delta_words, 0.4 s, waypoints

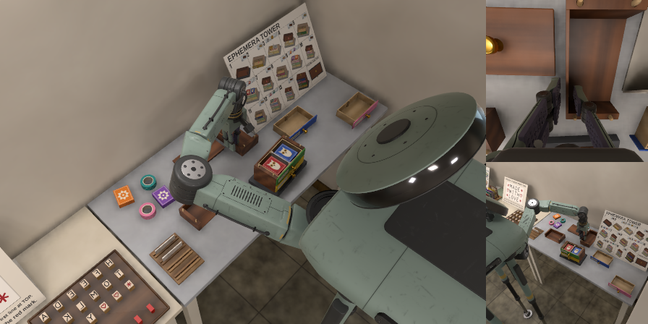R -31 1162 941, 0 100 0, 67 0 74, 20. Base. Camera 2005, 0 81 59, 100 0 0

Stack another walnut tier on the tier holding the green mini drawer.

R down 6 tipaway 0 close 20 B500500500
